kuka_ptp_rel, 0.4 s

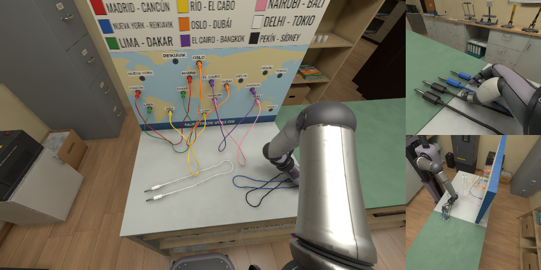R joints 115 20 -7 93 113 63 36, 380 -449 11, 17 -67 -72, -97 -24 0, 12, tips 14 22 105, 13 56 105, 5 37 62, -8 34 56. Torso joints 789. Base. Head -6 49. Camera 129 -9 609, 66 -7 -75, -10 -99 0

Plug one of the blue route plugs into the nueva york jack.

PTP_REL {A1 -0.04, A2 0.26, A3 -0.21, A4 -0.13, A5 -0.18, A6 -0.18, A7 -0.18}
GRIP(15.7)
SET_thumb({thumb_x -0.5, thumb_y 0.8, thumb_z -0.2})
SET_index({index_x -0.5, index_y -1.2, index_z -0.2})
